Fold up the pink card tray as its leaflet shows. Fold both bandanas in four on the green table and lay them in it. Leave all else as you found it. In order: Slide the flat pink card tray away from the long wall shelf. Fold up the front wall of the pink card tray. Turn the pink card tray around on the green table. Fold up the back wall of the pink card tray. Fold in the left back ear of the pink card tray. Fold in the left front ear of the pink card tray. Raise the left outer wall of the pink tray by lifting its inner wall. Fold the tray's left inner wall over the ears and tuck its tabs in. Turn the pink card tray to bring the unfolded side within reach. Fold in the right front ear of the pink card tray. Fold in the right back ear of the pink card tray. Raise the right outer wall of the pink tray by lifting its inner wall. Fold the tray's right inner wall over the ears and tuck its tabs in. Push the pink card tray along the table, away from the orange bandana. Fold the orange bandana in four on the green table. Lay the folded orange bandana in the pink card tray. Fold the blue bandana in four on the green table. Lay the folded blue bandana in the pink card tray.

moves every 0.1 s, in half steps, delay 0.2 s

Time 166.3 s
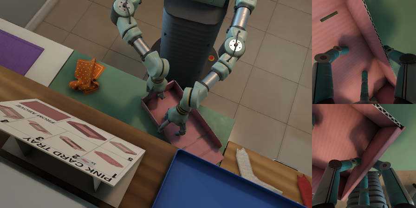C567 R504792390500600500446500584003t500484643i505503643m495503643e467719448 L517792345467592478423460450087t500556647i544477646m456478646e582733412

R503512499t501518490
R502514501t501518490
R502516501t501518490
Rt501518490
R502516501t501518490
Rt501518490
R502516501502500501500t501518490
Rt501518490
Rt501518490
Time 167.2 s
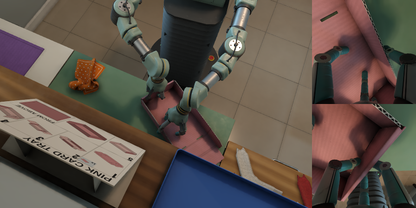C567 R504792390500600500446500584003t500484643i505503643m495503643e467720448 L517792345467592478423460450087t500556647i544477646m456478646e582733412

Rt501518490
Rt501518490
Rt501513493i482489486m519489486
R502510501t500505498i493496496m507496496
R502504501t500499500i501500500m499500500
R500502500t500498500i502501500m498501500
R500498500t500497500i502501500m497501500
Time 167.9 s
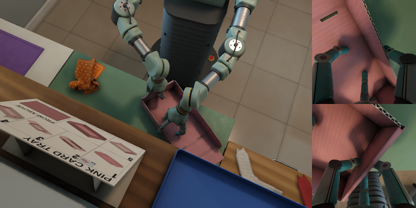C567 R504793390500600500446500584004t500483643i506504644m495504643e467720448 L517792345467592478423460450087t500556647i544477646m456478646e582733412

R502496501t500496500i503501500m497501500
R502494501t500484502i519510501m481510501
R502488501t500475503i531516501m469516501 L501518503
R500482500t500477503i529516502m471515502
R500472500t500487501i517509501m483509501
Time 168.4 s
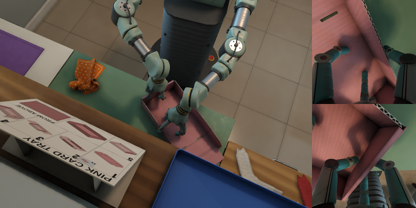C567 R504792390500600501446499584026t500473645i515510645m485509644e467719448 L517792345467592478423460450087t500556647i543477646m456478646e582733412

R500464500t500498500i506503501m494504501
R500456500m499501501
R500454500
R500454500
R502460496
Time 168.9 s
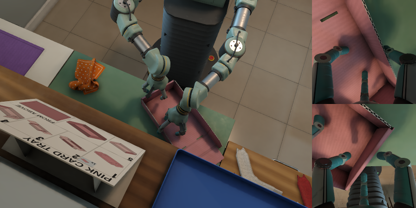C567 R504785390500600501446499584070t500457646i538521646m463522646e467715448 L517792345467592478423460450087t500556647i543477646m456478646e582733412

R507468490
R513478484
R515486479
R515494479
R511498483
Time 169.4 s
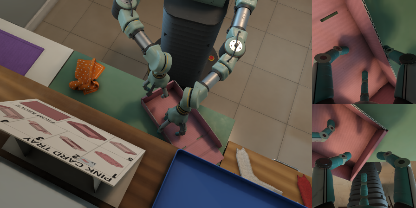C567 R505777388500600501446499584070t500457646i538521647m463522647e469710448 L517792345467592478423460450087t500556647i543477646m456478646e582733412

R508502488
R504500493
hold
hold
R500500500
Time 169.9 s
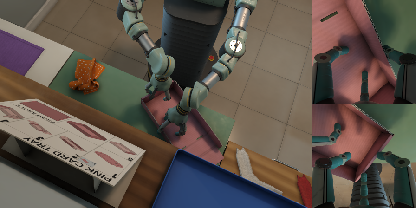C567 R507777384500600501446499584070t500457646i538521647m463522647e474710446 L517792345467592478423460450087t500556647i543477646m456478646e582733412

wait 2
R500502500498500499500
R500506500
R498508499
R499508502
R499510502
R499512502
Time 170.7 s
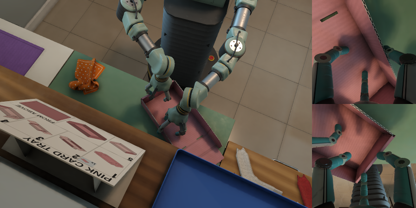C567 R507778384500600500446500584070t500457646i537521646m462522647e474711446 L517792345467592478423460450087t500556647i543477646m456478646e582733412

R500516500
R500518500
R499520502i500501501 L499520502
R499522502
R499524502
R499528502
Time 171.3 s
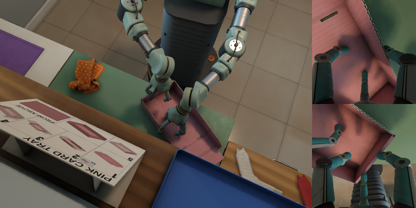C567 R507778384500600500446500584070t500457646i537521646m462521646e475711445 L517792345466592478423460450087t500556647i544477646m456478646e582733412

R499530502m501500501
R498500499
R497500501i499502502m501500502
hold
R499502502i500501501 L501520503
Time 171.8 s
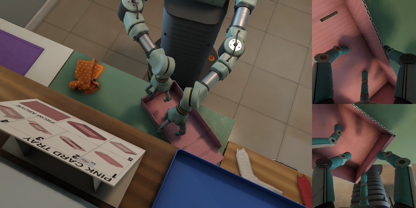C567 R507778384500600500446499584070t500457646i538521646m462521646e475712445 L517792345466592478423460450087t500556647i544477646m456478646e581733412

hold
hold
R498496504t500493500i507504500m495503500 L497496501
R498488504t500485500i516509499m486508499 L496470500
R499478502t500478500i527515498m476514498 L494438499
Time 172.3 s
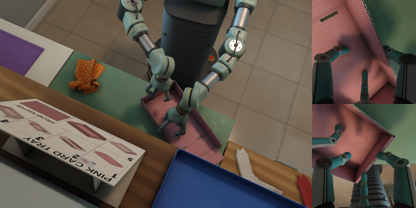C567 R507778384500600500446500584070t500457646i537522647m462522647e475711445 L517792345467592478423460450087t500555647i543477646m456478646e582733412

R502472505t500477501i527515498m475514499 L499408502t500501499
R504476506t500476500i522512499m478513499 L513398506t500501500
Rt500482500 L521414508
Rt500490500 L515450505
Rt500496500i500500501
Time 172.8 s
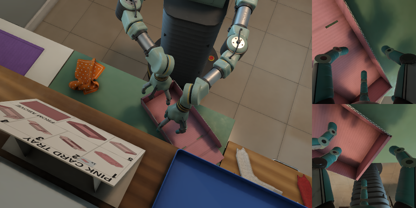C567 R507775384500600500446500584133t500429647i567539646m435537647e474708446 L516779344467592478423460450088t500555646i543474647m456475647e583725411

hold
hold
hold
R500494504 L522478496
R501492503 L540464487500498500500
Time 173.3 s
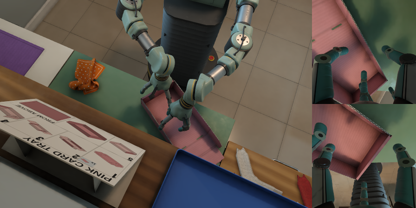C567 R507774383500600500446500584142t500418647i571541647m429541646e474708446 L518773344467592478423460450088t500556647i543474647m456475647e585722411

R501490503 L540466487504484502500
R503492504500502500500 L529484496507472504500
R501496503500510500500 L524496505512462504500
R501498503498518499500 L530496508512458504500
R502498501498524499500 L540496509512458504500
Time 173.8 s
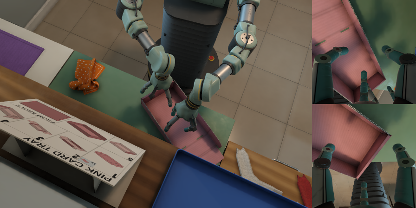C567 R507773384500600500446500584142t500418647i571541647m429541646e474708446 L524769342467592477428460443088t500556647i543474647m456475647e589719410

R504498500498528499500 L549494509511458505500
R507498499498528499500 L558496509513458506500
R508498497498528499500 L563496509513458506500
R509498496498528499500 L567496509513460504500
R509500496499528497500 L571494511512460504500
